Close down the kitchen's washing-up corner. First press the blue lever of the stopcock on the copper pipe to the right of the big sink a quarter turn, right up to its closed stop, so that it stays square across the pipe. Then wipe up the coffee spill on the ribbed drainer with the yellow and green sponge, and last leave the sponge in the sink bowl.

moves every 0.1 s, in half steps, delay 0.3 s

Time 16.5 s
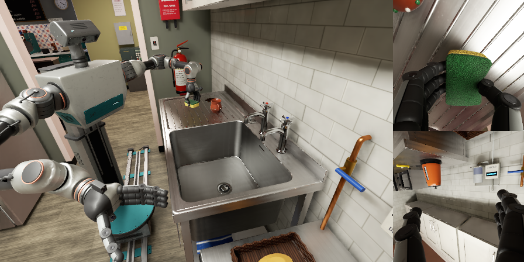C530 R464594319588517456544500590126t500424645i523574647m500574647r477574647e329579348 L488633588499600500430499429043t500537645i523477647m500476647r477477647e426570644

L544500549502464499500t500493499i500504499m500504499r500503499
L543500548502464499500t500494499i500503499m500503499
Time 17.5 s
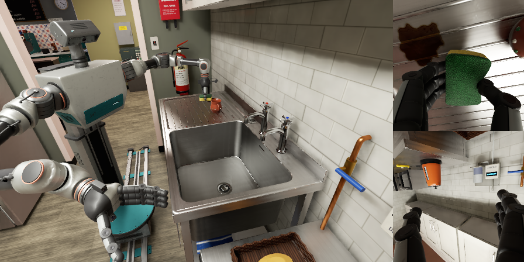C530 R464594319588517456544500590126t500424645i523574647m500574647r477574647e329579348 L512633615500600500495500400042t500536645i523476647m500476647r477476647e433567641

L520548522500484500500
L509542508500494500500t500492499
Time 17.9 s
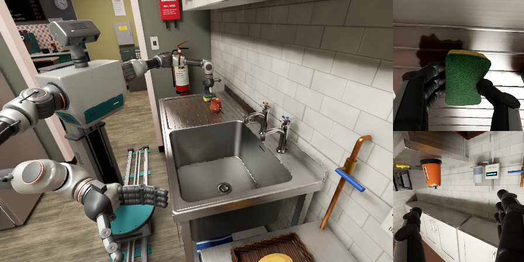C530 R464594319588517456544500590126t500424645i523574647m500574647r477574647e329579348 L520638624500600500519500402040t500534645i523477647m500477647r477477647e439566637

L500514500t500496499
L499506498
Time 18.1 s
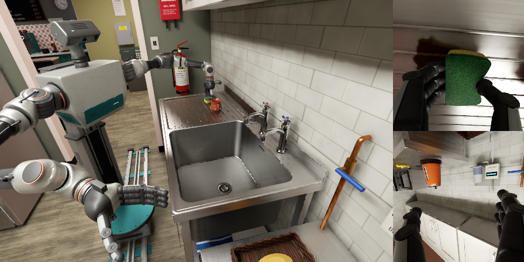C530 R464594319588517456544500590126t500424645i523574647m500574647r477574647e329579348 L521643625499600500520500402040t500534645i523477647m500477647r477477647e441566636

hold
L500504500t500493499i500504499m500504499
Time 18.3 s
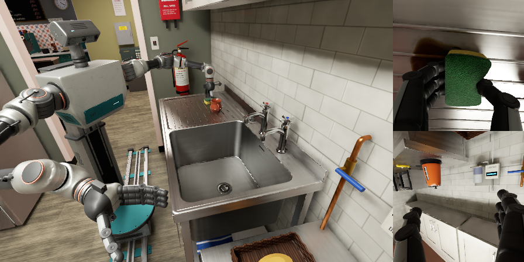C530 R464594319588517456544500590126t500424645i523574647m500574647r477574647e329579348 L521645625500600500520500402041t500535645i523477647m500477647r477477647e441567636

Lt500490499i500505499m500505499r500505499
L498502504
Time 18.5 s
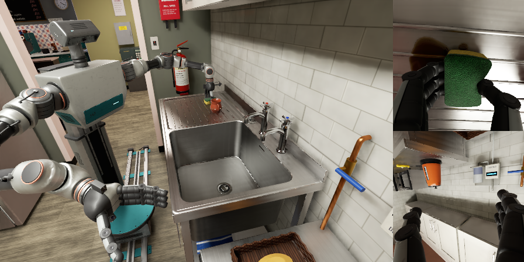C530 R464594319588517456544500590126t500424645i523574647m500574647r477574647e329579348 L521645625500600500520500402042t500536645i523476647m500476647r477477647e441567636

L497502512
L496502524
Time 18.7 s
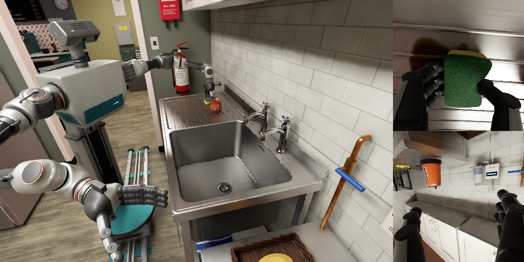C530 R464594319588517456544500590126t500424645i523574647m500574647r477574647e329579348 L521645625500600500520500402041t500535645i523477647m500477647r477477647e441567636

L493502536t500493499i500504499m500504499r500503499
L491502543t500495499i500503499m500503499
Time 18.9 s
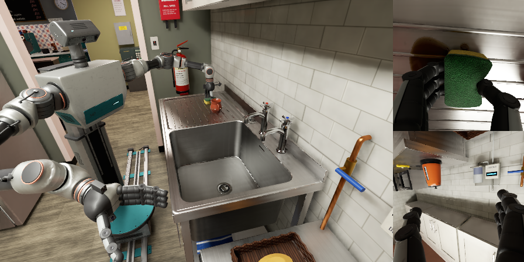C530 R464594319588517456544500590126t500424645i523574647m500574647r477574647e329579348 L521645625500600500520500402040t500534645i523477647m500477647r477478647e441567636

L489502544r500502499
L492502545t500496499m500502499
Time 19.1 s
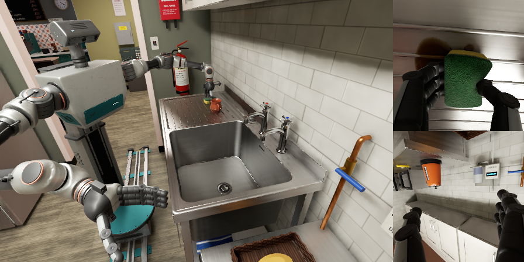C530 R464594319588517456544500590126t500424645i523574647m500574647r477574647e329579348 L520645629500600500520500402039t500534645i523477647m500477647r477478647e439567636

L492502545i500502500
L490502546t500492499i500503499m500504499r500503499
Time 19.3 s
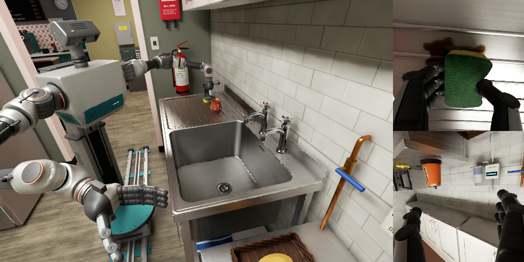C530 R464594319588517456544500590126t500424645i523574647m500574647r477574647e329579348 L519645634500600500520500402040t500535645i523477647m500477647r477478647e438567637

L490502546t500489498i500505499m500505499r500505499
L500502541t500486498i500507499m500507499r500506499
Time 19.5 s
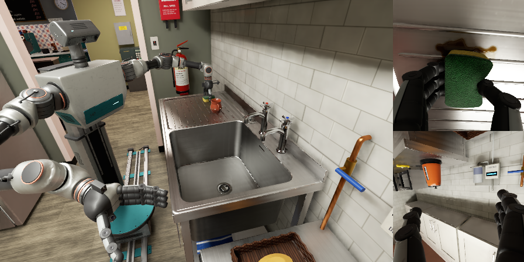C530 R464594319588517456544500590126t500424645i523574647m500574647r477574647e329579348 L518645638500600499520499402042t500536645i523477647m500477647r477477647e438568638

L515502534
L527502522t500488498i500505499m500505499
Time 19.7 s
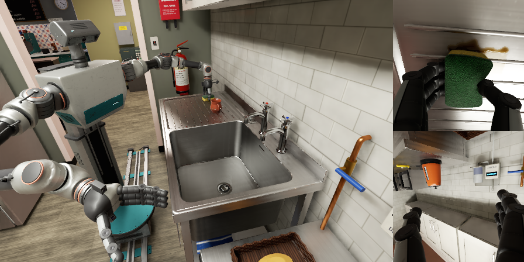C530 R464594319588517456544500590126t500424645i523574647m500574647r477574647e329579348 L517645643500600500520500402042t500536645i523477647m500477647r477477647e437568638

L539502507t500492499i500503499m500504499r500503499
L535502490t500494499m500503499
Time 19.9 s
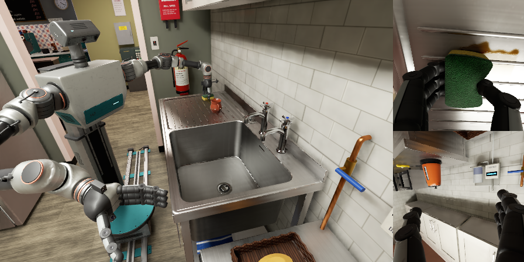C530 R463594319588517456544500590126t500424645i523574647m500574647r477574647e329579348 L517645647500600499520499402038t500534645i523478647m500478647r477478647e437568638

L523502471t500496499i500502499m500502499r500502499
L513500459
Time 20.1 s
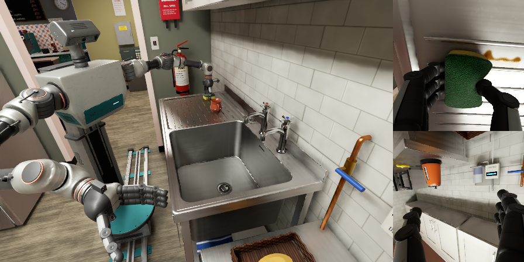C530 R464594319588517456544500590126t500424645i523574647m500574647r477574647e329579348 L521645649500600499520499402036t500532645i523479647m500479647r477479647e440568636

L511500456t500497500r500502500
L510502454m500503500
